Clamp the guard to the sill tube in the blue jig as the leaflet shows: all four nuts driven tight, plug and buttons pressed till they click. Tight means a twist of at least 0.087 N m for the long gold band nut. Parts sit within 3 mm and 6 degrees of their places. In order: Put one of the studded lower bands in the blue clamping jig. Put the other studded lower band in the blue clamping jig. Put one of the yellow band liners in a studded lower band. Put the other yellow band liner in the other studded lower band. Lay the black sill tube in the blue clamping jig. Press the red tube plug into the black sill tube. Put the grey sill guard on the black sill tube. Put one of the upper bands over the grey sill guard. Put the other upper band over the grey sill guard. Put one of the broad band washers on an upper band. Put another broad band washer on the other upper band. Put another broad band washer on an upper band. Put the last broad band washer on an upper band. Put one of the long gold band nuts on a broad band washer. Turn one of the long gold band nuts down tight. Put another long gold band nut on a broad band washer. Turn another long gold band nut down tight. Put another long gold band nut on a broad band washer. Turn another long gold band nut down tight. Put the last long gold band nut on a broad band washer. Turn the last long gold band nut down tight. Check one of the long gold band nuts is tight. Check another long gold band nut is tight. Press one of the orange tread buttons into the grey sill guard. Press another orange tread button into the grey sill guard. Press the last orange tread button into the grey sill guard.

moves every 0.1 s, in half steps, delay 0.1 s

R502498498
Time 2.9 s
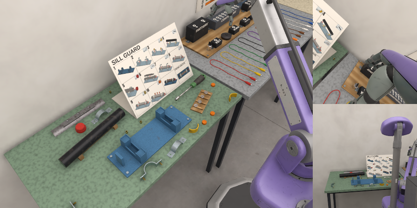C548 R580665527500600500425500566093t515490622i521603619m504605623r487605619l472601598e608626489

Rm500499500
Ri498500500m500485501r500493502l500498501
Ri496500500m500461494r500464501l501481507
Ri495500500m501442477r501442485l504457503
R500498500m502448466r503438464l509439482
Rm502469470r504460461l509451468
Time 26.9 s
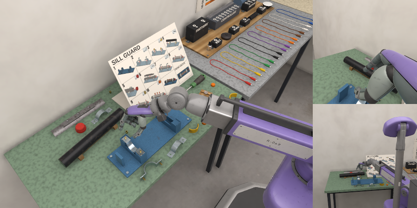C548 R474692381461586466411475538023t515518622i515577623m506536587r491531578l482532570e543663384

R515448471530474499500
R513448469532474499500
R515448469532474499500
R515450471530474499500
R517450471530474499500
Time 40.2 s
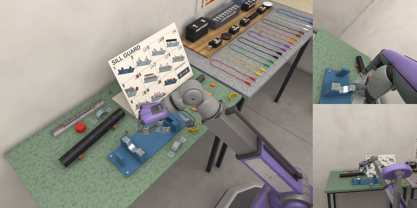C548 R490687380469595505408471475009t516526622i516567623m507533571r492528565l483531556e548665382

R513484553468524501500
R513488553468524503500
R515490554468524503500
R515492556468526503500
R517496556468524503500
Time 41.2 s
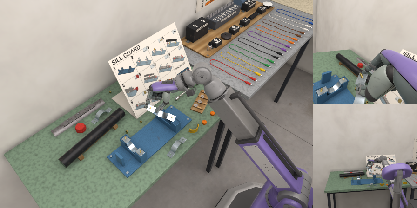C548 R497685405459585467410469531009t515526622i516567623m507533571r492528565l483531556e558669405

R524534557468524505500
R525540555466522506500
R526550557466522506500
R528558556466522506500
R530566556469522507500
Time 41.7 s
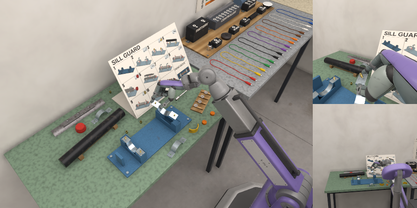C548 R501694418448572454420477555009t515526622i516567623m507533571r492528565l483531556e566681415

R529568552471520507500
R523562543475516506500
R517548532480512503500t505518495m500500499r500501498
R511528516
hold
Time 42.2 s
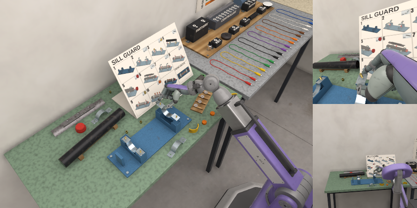C548 R506708428438558447429487570009t515526622i516567623m507533570r492528564l483531556e573699422

hold
hold
hold
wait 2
R502496500
hold
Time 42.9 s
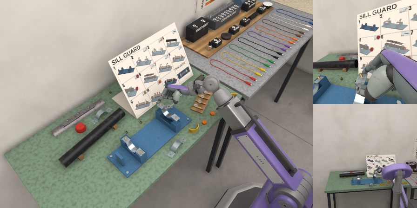C548 R507709428438558448430487570009t516526622i516567623m507533570r492529564l483531556e574700423

hold
hold
R502514502500502498500
R503528504497502494500
R503536504497502494500
R503532504
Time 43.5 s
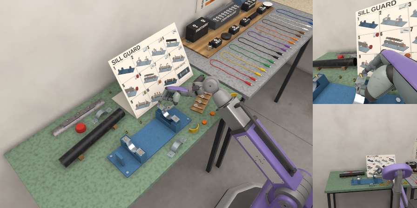C548 R507712429439559448430490571009t516526622i516567623m507533570r492529564l483531556e574701422

R502526502
R502520500
R502514500
R502510500
R502506502
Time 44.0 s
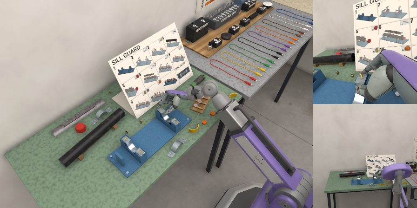C548 R507718429439559448430490571009t517526622i516567623m507533570r492529564l483531556e574706422

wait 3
Rt501509497i500491498r500500499
R500502500t499500500i499500500r500499500
Rt500499500i500501500r499500500
R500504500r500501500
Rt501500500i500501500r500501500
R502502500t500499500i499502500
R500496500t500495500i499506500m500500501
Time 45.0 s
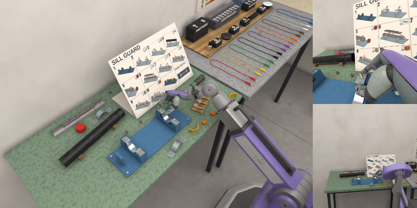C548 R507718429439559448430490571011t517524622i517568623m507533570r492529565l483531556e574707422

R500492500t499493500i498511500m500501508r500500505l500500502
R500482500t499495500i498511499m500502509r500499506l499501507
R502472500t499499499i499505499m499502512r499501510l500500507
R502462500t499501500i500499500m499502506r499502508l500500510
R502460500r499502506l500501508
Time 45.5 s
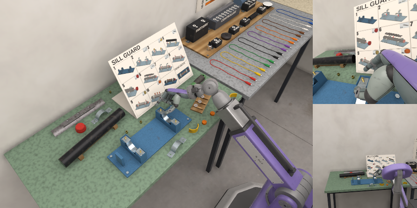C548 R507715429439560448430490571023t516519622i515578623m507534581r492529573l482531563e574704422

R502472500i500498500m500501503
Rm500501505r500501502
Rl500500502
hold
hold
R513496492510502488500t500503500i500496500
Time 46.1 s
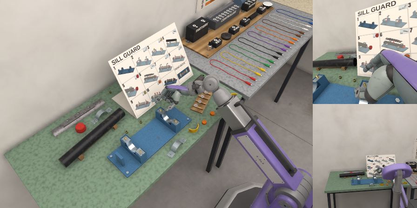C548 R507710429439560448430490571022t515519622i515576623m506536587r491532579l482532570e574700423

R526494484518506477500t500507500i500493500
R533492478523506468500t500510500i500490500
R535494478523506468500t500505500i500494500
R533496478525506467500t500504500i500496500
R535498478525506467500t500503499i500496500r500500499
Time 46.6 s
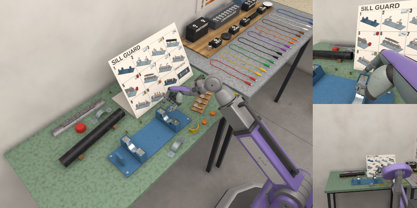C548 R512710426449576459431493572009t515527622i516567623m506536587r491532579l482532570e574692415

R533500478525506467500t500509497i501490498m500499497r500499497l500500498
R533502476523506468500t500502500i500499500m500501500r500500499l500501501
R533502476523506468500i500502500
R533504478523506466500i499505501m500501502
R533504478525506465500m500500501l500500501
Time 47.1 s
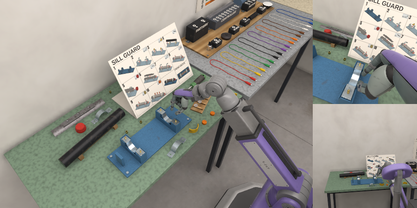C548 R521711421470593478434496575003t515531622i516563622m506536586r491532578l482532570e573684403

R531506479523506468500
R531508477523506468500
R531508477523506468500
R531508477523504468500
R531510479523506468500
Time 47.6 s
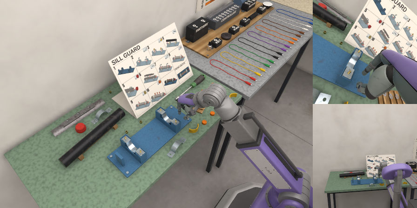C548 R529713416495600499438498578005t515530622i515565623m506536587r491532578l482532570e569681390

R531512479525506465500
R531514479525506465500
R531516477523506466500
R533518478523506468500
R531518479523506468500
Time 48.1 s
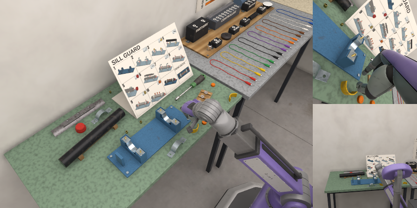C548 R538716412522596518441498581005t515530622i515565623m506536587r491532578l482532570e564684377

R529518481521504470500
R518512487513504480500
hold
hold
R502498502
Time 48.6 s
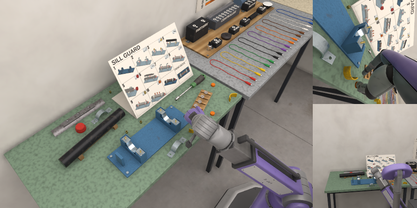C548 R544719408541586530444498583005t515530622i515565623m506536587r491532578l482532570e561691369

hold
hold
hold
R502500502
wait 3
R500518502
R501538504500498502500
R502544502
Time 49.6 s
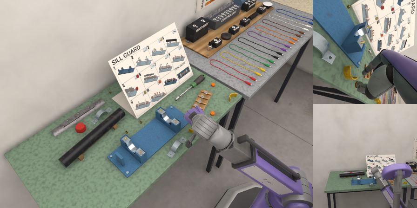C548 R544720408541586530444498583005t515530622i515565623m506536587r491532578l482532570e561692369

R506536497
R509520490
R512508486
R513500482
R513498482
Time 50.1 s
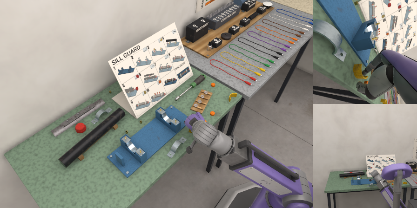C548 R545728407540587530443497582005t515530622i515565623m506536587r491532578l482532570e563699368

R512498484
R510498488
R509498492
R507498495
hold
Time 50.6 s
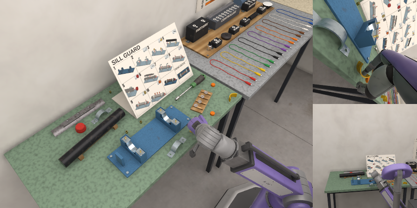C548 R547728403540587530443497582005t515530622i515565623m506536587r491532578l482532570e565699365

hold
hold
hold
R502498512505506493500t500499500i500501500
R504498522508512485500t500495500i500505501
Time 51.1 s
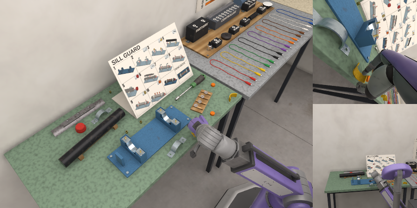C548 R548728403540587530443497582005t515530622i515565623m506536587r491532578l482532570e566699364

R506502525509516482500t500493500i500507501
R508506523510512484500
R507512517507508491500
R506514511
R505510503
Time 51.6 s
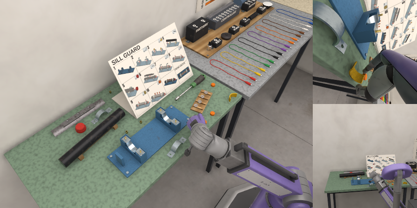C548 R549728407552579531451498587015t515524622i515571623m506536587r491532578l482532570e559702366

R504504501
hold
hold
Rt500505500i500492499
Rt499506500i500491499
hold
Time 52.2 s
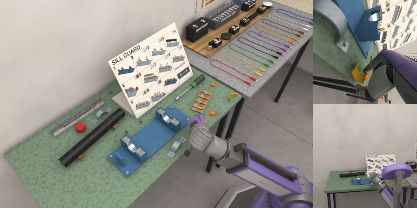C548 R550730408553579531451498587014t515524622i515570623m506536587r491532578l482532570e560703367

Rt500505500i500498500
Rt501503499m500500499
Rt502507497i501495499m500499497r500499497l501500498
Rt501509497i501491498m500498496r500499496l502499496
Rm500498496r500499496
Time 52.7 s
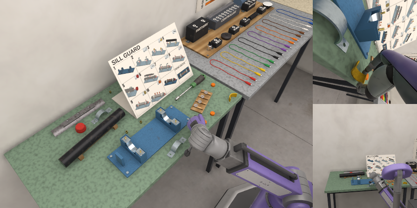C548 R550730408553579531451498587006t515529622i515565623m506536586r491532578l482532570e560703367

Rt500509498i501490498m500498496r500499496l502499496
Ri500496500m500498496r500499496l501499496
Ri500499500m500499496r500499496l501499496
Rt499496502i498510502m500503506r500501504l499502506
Rt499499502i499507501
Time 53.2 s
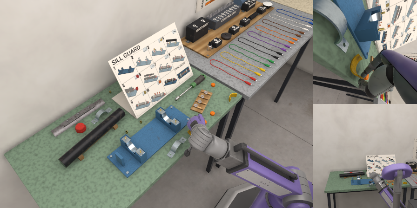C548 R550730408553579531451498587000t516539620i517556621m506533579r492530572l483530563e560703367

Rt500500502i500502500l499502507
Rt500503501i500499500
Rt500502501i500503501
Rt500489500i499507501
R502498502t500485500i499509501
